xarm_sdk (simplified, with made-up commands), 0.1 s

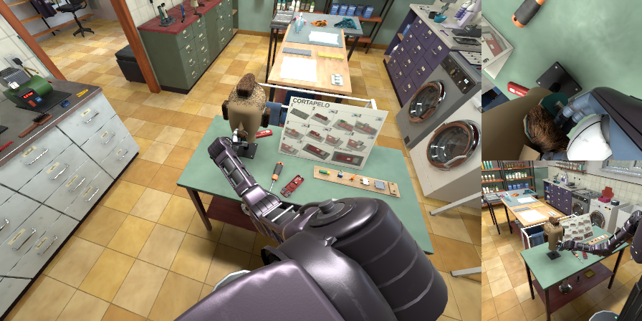R 582 -351 1094, 67 -74 -1, -3 -2 -100, 29, tips 12 18 104, 20 60 105, 5 60 105, -8 34 55, -18 33 50. Base. Head -35 53. Camera 112 -45 1651, 50 -34 -80, -57 -82 0
arm.set_servo_cartesian([582.3, -350.6, 1093.8, -90.4, -1.9, -137.6])
arm.set_gripper_position(310)
arm.move_thumb(12.4, 18.1, 104.4)
arm.move_index(20.0, 60.0, 105.4)
arm.move_middle(5.2, 60.2, 105.2)
arm.move_ring(-8.2, 33.7, 55.4)
arm.move_little(-18.0, 32.8, 50.1)
base.move(0.0, 0.0, 0.0)
head.move(-34.7, 52.9)

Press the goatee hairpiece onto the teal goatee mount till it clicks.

arm.set_servo_cartesian([580.9, -347.8, 1094.1, -90.4, -1.9, -137.6])
arm.set_gripper_position(309)
arm.move_thumb(12.6, 17.6, 104.4)
arm.move_index(19.8, 60.7, 105.4)
arm.move_middle(4.6, 60.4, 105.3)
arm.move_ring(-8.7, 33.7, 55.3)
arm.move_little(-17.8, 32.8, 50.2)
base.move(0.0, -0.1, 0.0)
